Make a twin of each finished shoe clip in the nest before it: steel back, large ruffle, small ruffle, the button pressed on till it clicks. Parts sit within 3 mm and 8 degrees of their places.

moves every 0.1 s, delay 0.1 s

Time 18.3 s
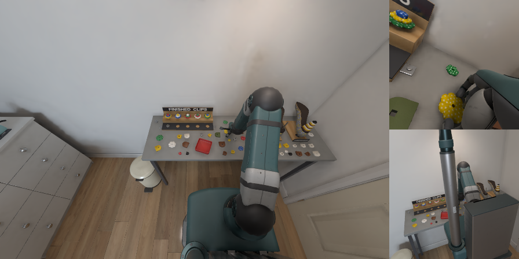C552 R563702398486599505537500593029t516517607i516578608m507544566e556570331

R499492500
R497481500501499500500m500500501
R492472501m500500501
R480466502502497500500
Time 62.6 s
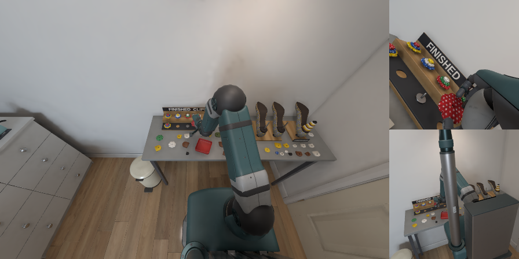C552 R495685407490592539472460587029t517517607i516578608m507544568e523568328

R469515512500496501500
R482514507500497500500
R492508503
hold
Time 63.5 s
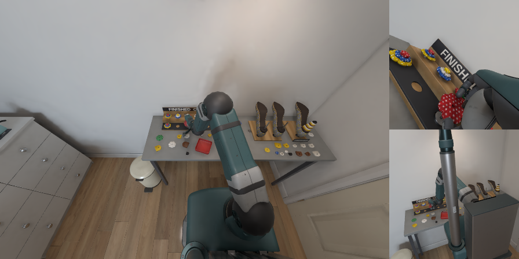C552 R486691411488592538468460586029t517517607i516578608m507544568e518574330

R501508498
R501507500
R501506500
R500505501
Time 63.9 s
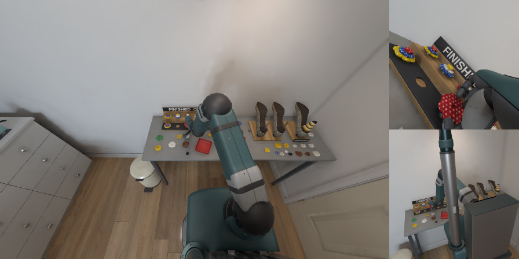C552 R486694410488592538468460586029t517517607i516578608m507544568e518577332

R500503500
hold
hold
hold
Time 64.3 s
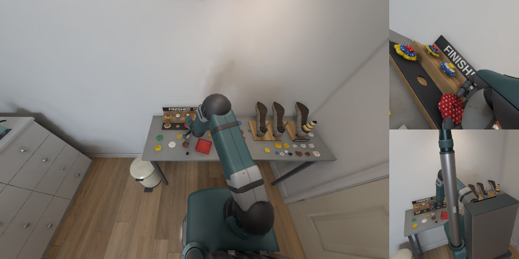C552 R486695410488592538468460586029t517517607i516578608m507544568e517578332

Rt499501500i500498500
Rt499500500i500499500
Rt500498501i500502503
Rt500496502i500504506
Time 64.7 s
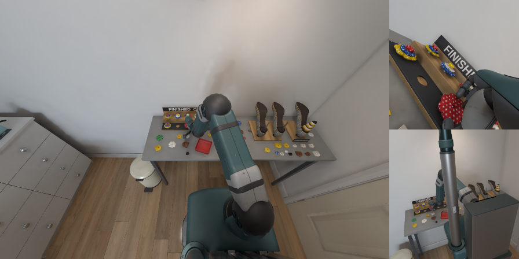C552 R486695410488592538468460586030t516517607i516579609m507544568e517578332

Rt500493507i500505508m500500501
Rt499494506m500500503
Rt499497504i499501501m500500505
Rt497498502
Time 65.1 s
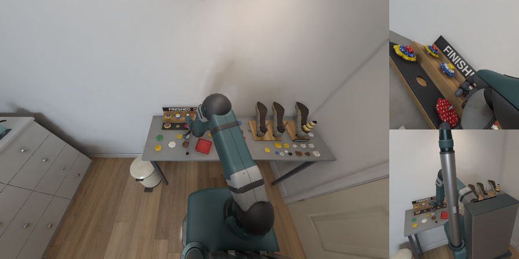C552 R486694410488592538468460586036t516512613i516584616m507544571e517577332

Rt497497502m500500503
R500501500t498496502
R500500499
R501500499t499495501
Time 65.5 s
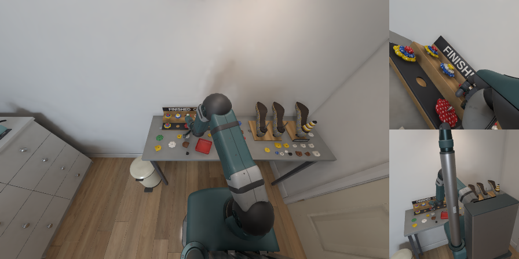C552 R486694410488592538468461586036t515512614i515583615m507544574e518577332

R501496499t499495500
R501490499
R504481500501501501500t500498500
R512471502500503501500t501501500
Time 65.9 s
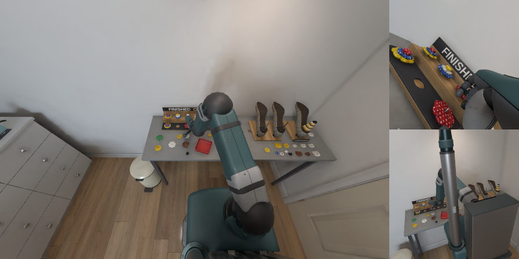C552 R487690410488592538468460586041t514508615i515583615m507544574e519574330

R523467504498505501500t501502500
R537472507495508501500t501502499
R549481509493512502500
R555491510491514503500
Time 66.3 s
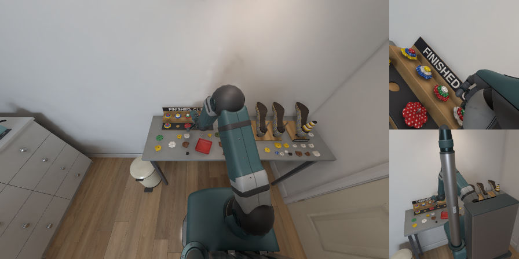C552 R501679412490594534479465591038t515510614i515583615m507544574e526564326

R557497510490515504500
R557499510490515504500
R556499510490515505500
R555500509490516505500
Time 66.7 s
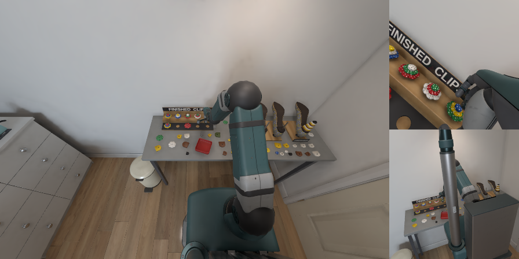C552 R523678415490597522501478597038t515510614i515583615m507544574e536562326

R555500509490516505500
R557501509490516505500
R557504509491516505500
R556510509493515505500
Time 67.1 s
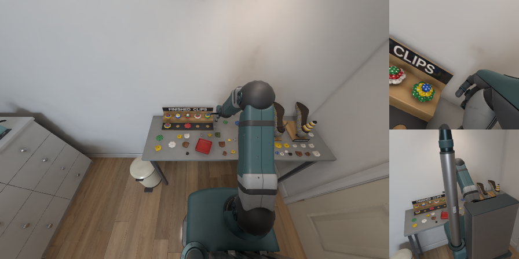C552 R545679419486598511524492597038t515510614i515583615m507544574e546563327

R552518508494513504500
R542527506496510503500
R530531504498507501500
R518526503
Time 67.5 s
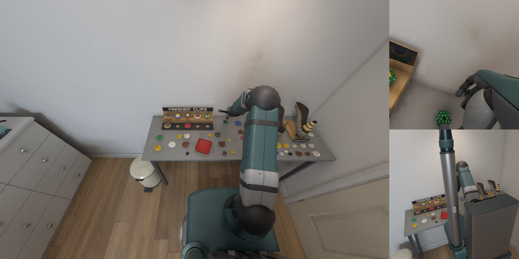C552 R561689421482598507539500592038t515510614i515583615m507544574e554571332

R509518501500501500500
hold
R502502500
R501500500
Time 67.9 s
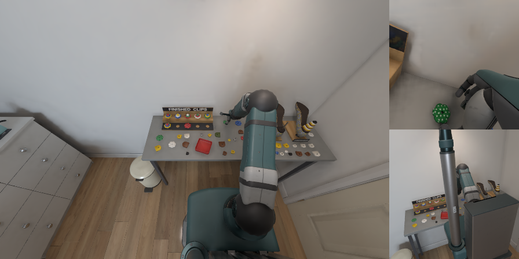C552 R564693422483598507540500592038t515510614i515583615m507544574e555575334

R500500500500500500500
R499502500t501505493i501495492
R498506501
R496512501500499500500t500505494i501495494
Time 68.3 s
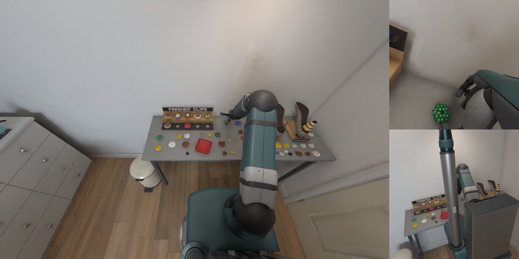C552 R564694422483598507540500592032t516514609i516579609m507544574e555576334

R496517502t500503498i500497499
R496518502i500498499
R498515501i500499500
R499509500i500499500
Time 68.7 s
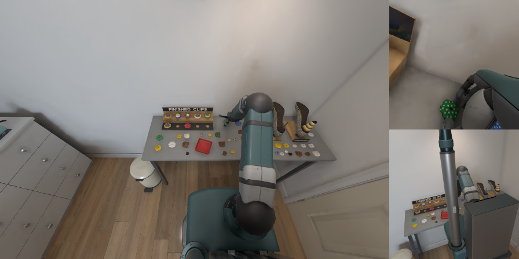C552 R562701423482598507539500592028t516517607i516576607m507544574e555581337

R500504499
hold
hold
Rt501503500i501496500
Rt501505500i501495500
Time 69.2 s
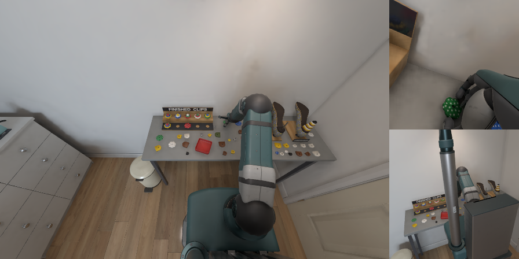C552 R562702422482598507539500592026t516518607i516575608m507544574e555581337

Ri501495500
Ri500495500
Rt500502500i500495500
Rt499499499i500499499
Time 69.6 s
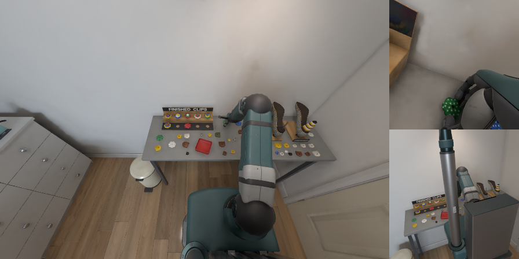C552 R562702422482598507539500592020t517522607i517570608m507544574e555581337

Rt499501499i500498499m500500497
Rt500502499
Rt501504499i501496499m500500497
Rm500500497
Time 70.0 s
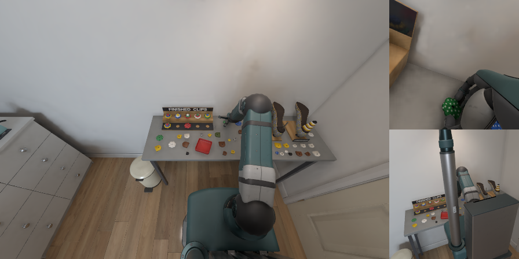C552 R562702422482598507539500592019t517522606i517569607m507544571e555581337

Rm500500497
Rt500503499m500500497
R500497500m500500497
R500492500i500495499m500500497
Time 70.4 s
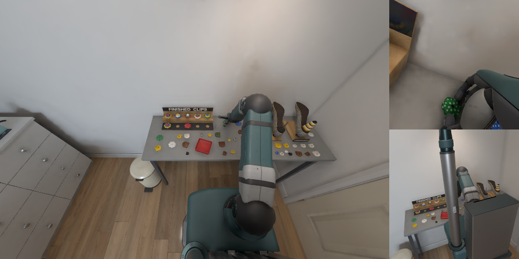C552 R562702422482598507539500592019t517523607i517569608m507544567e555581337

R497483499501499500500
R494474497
R483469492502497499500
R471469487504494499500
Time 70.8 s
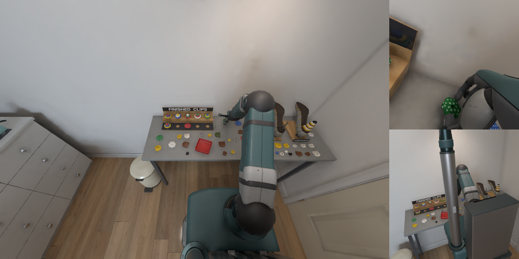C552 R559693421483598509537498593019t517523607i517569608m507544565e553574333

R459477482505492499500
R452487480506491499500
R448495480507490499500
R446499481508489499500
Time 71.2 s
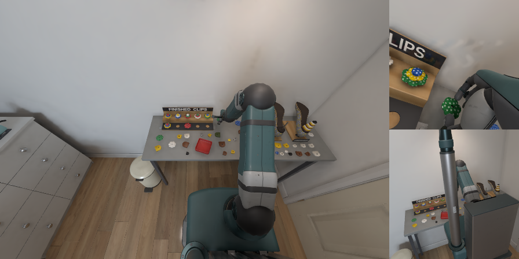C552 R541686414483597515525489596019t517523607i517569608m507544565e545565328

R445500484508489500500
R444501488507489500500
R443501493507489500500
R442501498507489501500
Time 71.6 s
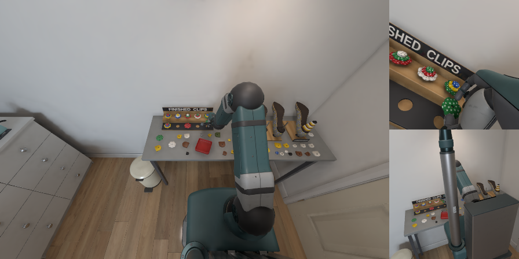C552 R522686409481596522512480597019t517523607i517569608m507544565e537564328

R442501501506489501500
R443502504506489501500
R447505504504490501500
R453508503502492501500
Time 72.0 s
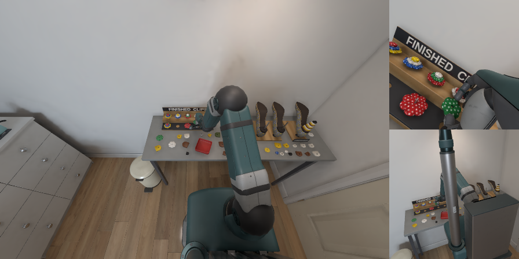C552 R496687410477593527496471596019t517523607i517569608m507544565e524569329

R465510501501494501500
R478510500501496501500
R489507500
hold
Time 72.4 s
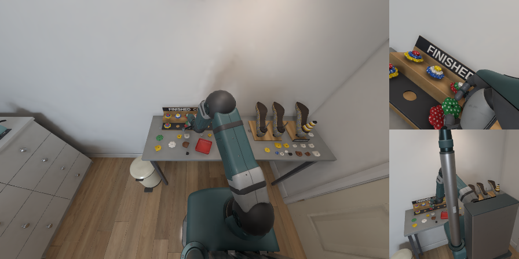C552 R486691411474593527490470595019t517523607i517569608m507544565e519574330

R499500500
hold
R499500500
R500503500
R501506500
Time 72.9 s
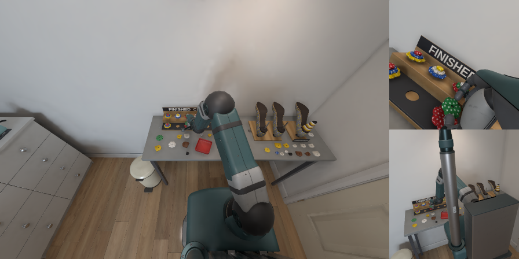C552 R486691411474593527490470595019t517523607i517569608m507544565e519574331

R502507500
R501507500
R500506500
R500505500
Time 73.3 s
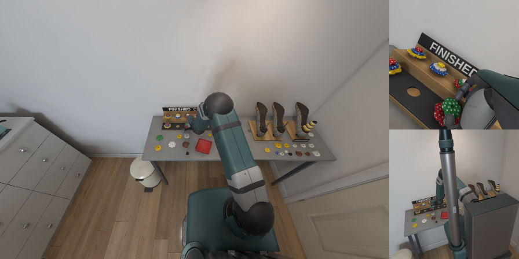C552 R486694411474593527490470595019t517523607i517569608m507544565e519576332

Rt499502499i501495498m500501499
hold
hold
hold
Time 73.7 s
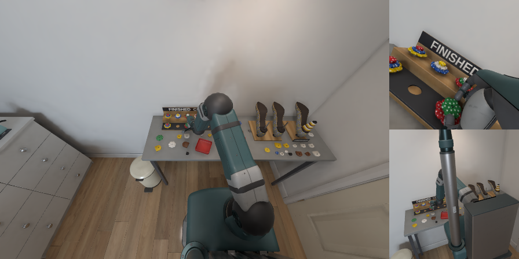C552 R486695411474593527490470595019t517523607i517569608m507545564e519577332

hold
Rt499501500i500498500
Rt500499500i500501500
Rt500497500i500503500
Rt499495501i499505500
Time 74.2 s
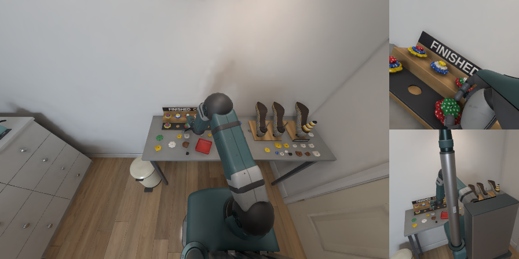C552 R486695411474593527490470595020t516522607i517569608m507545564e519577332

Rt500497500i499505500m500499502
Rm500499503
hold
hold
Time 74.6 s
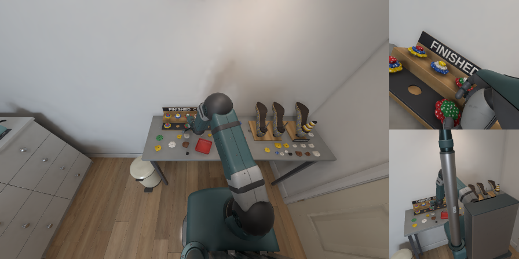C552 R486695411474593527490470595025t516519607i516575608m507544566e519577332

hold
hold
R500499500
R500497499
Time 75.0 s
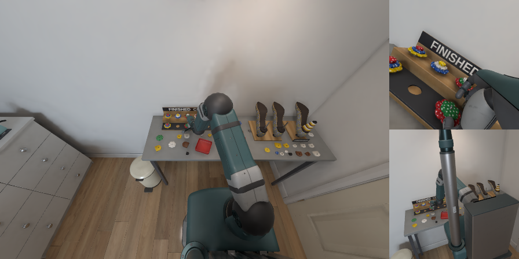C552 R486695411474593527490470595026t516519607i516575608m507544567e519577332

R502492498m500500501
R504486497500500500500m500500504
R514482492500502500500m500500505
R525480485500503500500m500500505
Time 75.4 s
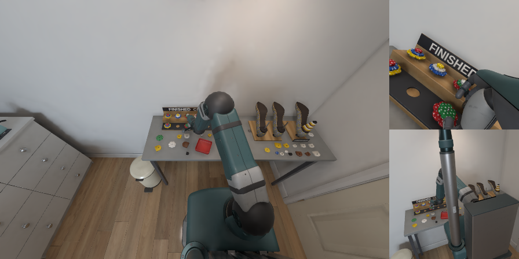C552 R487691410474593527491469595025t517519607i516575608m507544569e520572329

R537484478500505500500
R544491473499506499500m500500502
R549497471499507498500
R550499470499507497500
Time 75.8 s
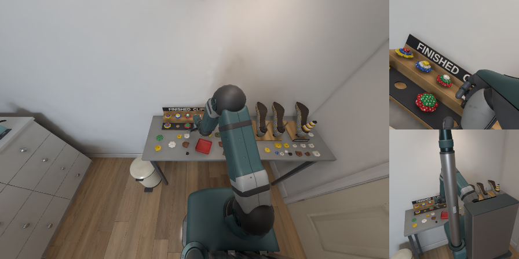C552 R503685400477593529498470595025t516519607i516575608m507544574e528563325

R550500470498506496500
R550500470497506495500
R550501471497506495500
R550501471497507494500
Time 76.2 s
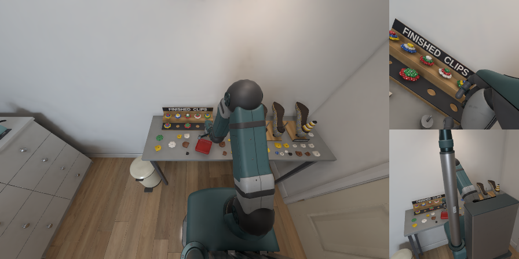C552 R523685388485595528505472596025t516519607i516575608m507544574e537558322

R551500472497507494500
R553500474497508494500
R553500475496508494500
R554500477495508494500
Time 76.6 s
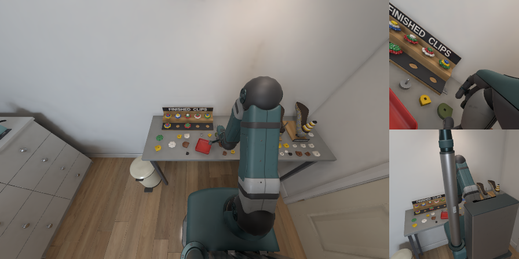C552 R544685376495597526513475596025t516519607i516575608m507544574e547554319

R555500478495509494500
R556500480495509494500
R557500482495509494500
R558500483495509494500
